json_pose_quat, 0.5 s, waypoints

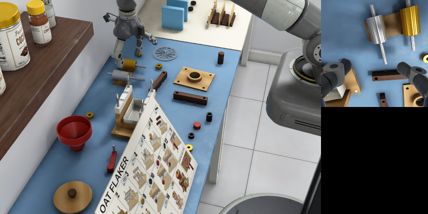R 704 -98 136, 2 2 -100, -21 -98 -2, 75, tips 0 -50 176, 30 125 157, 0 48 178, -30 125 157. Base. Camera 89 1090 1098, 28 -68 -67, -93 -38 -1
{"arm": {"position": [0.704, -0.098, 0.136], "rotation": [0.011, -0.994, 0.107, -0.008], "gripper": 0.075, "thumb": [0.000, -0.050, 0.176], "index": [0.030, 0.125, 0.157], "middle": [0.000, 0.048, 0.178], "ring": [-0.030, 0.125, 0.157]}, "base": [0.000, 0.000, 0.000]}

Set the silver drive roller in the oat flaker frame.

{"arm": {"position": [0.742, -0.108, 0.110], "rotation": [0.003, -0.879, 0.476, -0.001], "gripper": 0.076, "thumb": [0.000, -0.051, 0.176], "middle": [0.000, 0.049, 0.178]}}
